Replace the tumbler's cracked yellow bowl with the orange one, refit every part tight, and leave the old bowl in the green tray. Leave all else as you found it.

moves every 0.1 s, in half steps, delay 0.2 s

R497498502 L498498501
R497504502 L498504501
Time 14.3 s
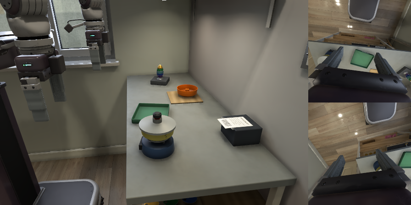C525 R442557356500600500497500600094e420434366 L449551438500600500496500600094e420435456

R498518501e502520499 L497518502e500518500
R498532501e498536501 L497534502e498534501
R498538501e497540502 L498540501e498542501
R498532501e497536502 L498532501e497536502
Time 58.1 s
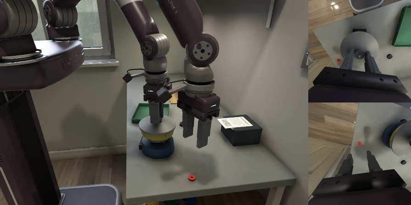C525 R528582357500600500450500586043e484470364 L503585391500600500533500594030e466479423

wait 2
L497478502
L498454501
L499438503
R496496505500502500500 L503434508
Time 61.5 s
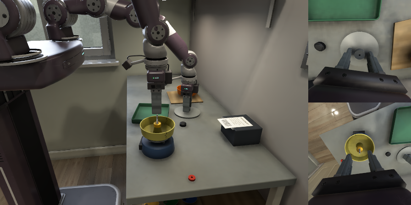C525 R504576392500600500505500600048e473456386 L540609458500600500534500594055e488508463

hold
hold
L497498499
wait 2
R498518501500508500500 L497480499
R498540501498516501500 L499460498
R497550499500520500500 L499436498
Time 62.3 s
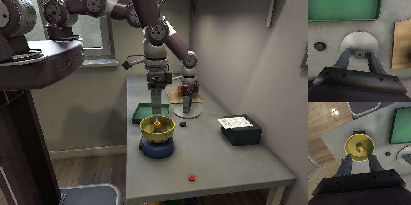C525 R504576392500600500506500600048e474458386 L540609458500600500534500594055e488506463

R497550499499520498500 L498418501
R497540499499512498500 L498408501
R497530499502508499500 L498410501
R497516499502530499500 L497428499
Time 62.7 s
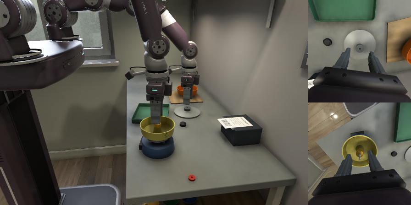C525 R504588392499600499520501598048e479466387 L540594458501600500534500594055e486491463

R500502500499554498500 L497452499
R498498501499564498500 L498476501
R498498501500562500500
R498498501500540500500
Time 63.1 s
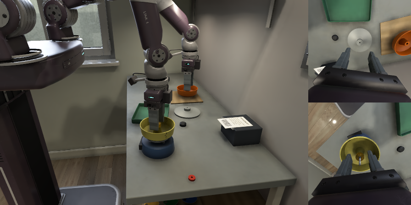C525 R504591392500600500547500588048e480468387 L540581458501600500534500594055e485483463

L497498499
R497498499
R497498499500498500460
R499498498500500500460
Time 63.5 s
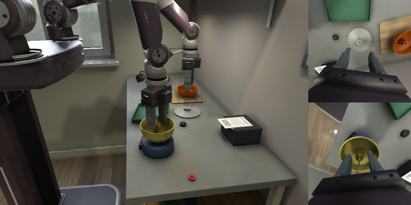C525 R504591392500600500567500575048e480468387 L540581458500600500534500594055e485483463

R500498500500500500460
R497498499500500500490
R497498499500500500490
R497498499500500500490
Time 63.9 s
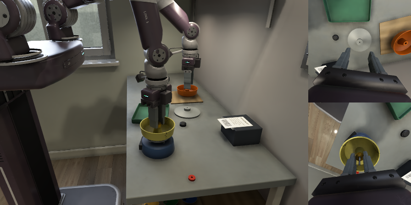C525 R504591392500600500566501575024e480468387 L540581458500600500534500594055e485483463

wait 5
R497510499
R497520499500496500500
R497522499500476500500
R497522499500454500500
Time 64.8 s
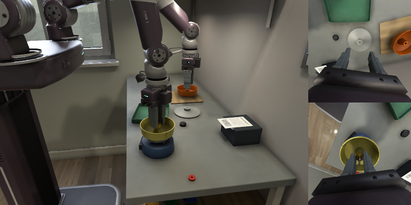C525 R504591392500600500566501575024e480468387 L540581458500600500534500594055e485483463

R497522499500446500500
R497522499500448500500
R497522499500468500500
hold
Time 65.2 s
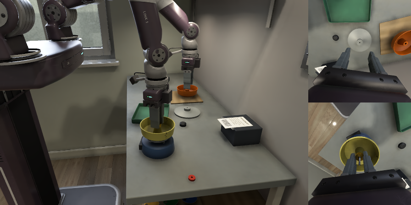C525 R504591392500600499535501594024e480468387 L540581458500600500534500594055e485484463

hold
R497522499501454502500
R497522499501408502500
R498520501501394502500
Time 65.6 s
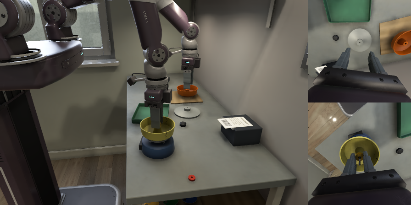C525 R504591392500600499526501597024e480468387 L540581458500600500534500594055e485483463

R498520501501394502500
R498518501501394502500
R498518501501392502500
R498518501499392503500
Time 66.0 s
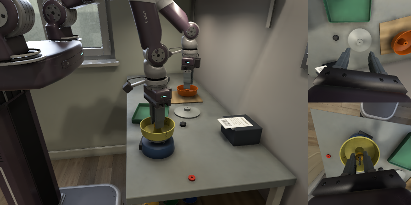C525 R504591392501600500449501586024e480468387 L540581458500600500534500594055e485483463

R498516501499392503500
R498516501501392502500
R497514502501392502500
R497514502499392503500
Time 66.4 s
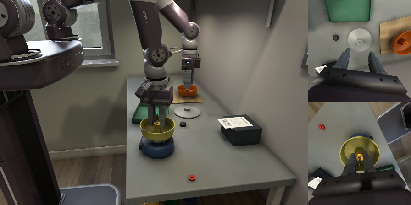C525 R504590392501600500401501513024e480468387 L540581458500600500534500594055e485483463

R497514502499394503500
R497512502499392503500
R497512502499392503500
R496510500499392503500
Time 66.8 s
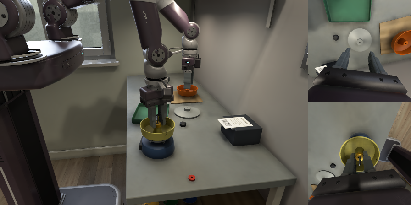C525 R504590392501600500416501445024e480468387 L540581458500600500534500594055e485483463

R496510500499396503500
R496510500499420503500
R496508500499448503500
R496506500498474501500
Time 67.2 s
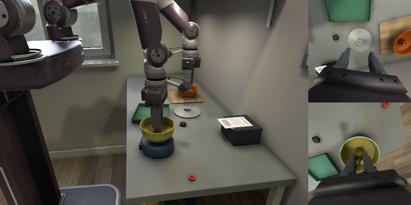C525 R504590392501600500479501402024e480468387 L540581458500600500534500594055e485483463

R496502500498490501500
hold
hold
R496502500498500501513
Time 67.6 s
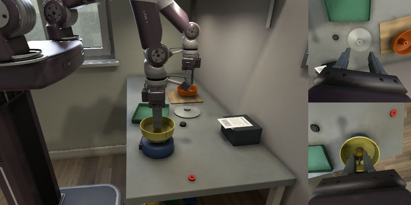C525 R504590392501600500496501400024e480468387 L540581458500600500534500594055e485483463

hold
hold
hold
R498498501500508500500
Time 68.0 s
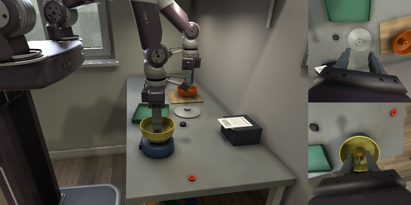C525 R504591392500600500496500400037e480468387 L540581458500600500534500594055e485483463

R500498500500546500500
R500498500500588500500
R497498499500606500500
R497498499499610498500
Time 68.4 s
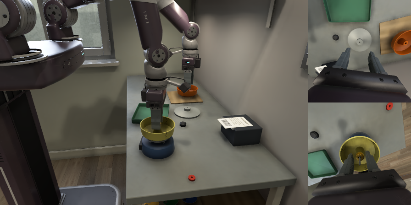C525 R504591392500600500472500404037e480468387 L540581458500600500534500594055e485483463

R498498501499610498500
R498500501500608500500
R499500498500608500500
R499498498500610500500
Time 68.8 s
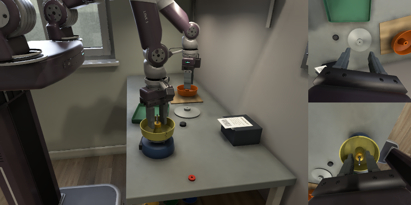C525 R504591392500600500406500465037e480468387 L540581458500600500534500594055e485483463

R498498501500610500500
R498498501500610500500
R497498499500608500500
R497498499500610500500
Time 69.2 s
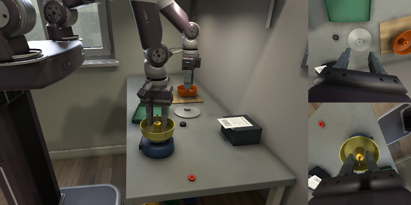C525 R504591392500600500407500537037e480468387 L540581458500600500534500594055e485483463

R498500501500610500500
R500500500500608500500
R497498499500608500500
R497498499500608500500
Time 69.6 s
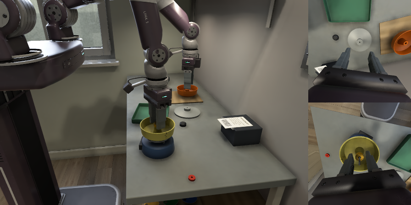C525 R504591392500600500465500594037e480468387 L540581458500600500534500594055e485483463

R498498501499610498500
R500498500499610498500
R498498501500610500500
R498498501500608500500
